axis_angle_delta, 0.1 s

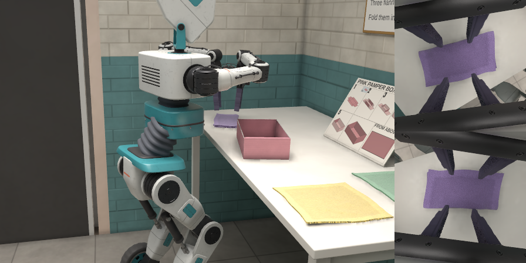R 469 104 79, -7 6 -100, 70 72 0, 59. L 397 175 78, 7 -5 -100, -70 -72 -1, 60. Base. Camera -820 -1553 536, 51 81 -27, 85 -53 1

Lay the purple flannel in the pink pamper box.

right position: -0.5 0.8 -2.9; rotation: 0.00 0.00 1.00 2.0
left position: 0.0 -0.1 -2.8; rotation: 0.00 0.00 1.00 2.0
base: 0.0 0.0 0.0
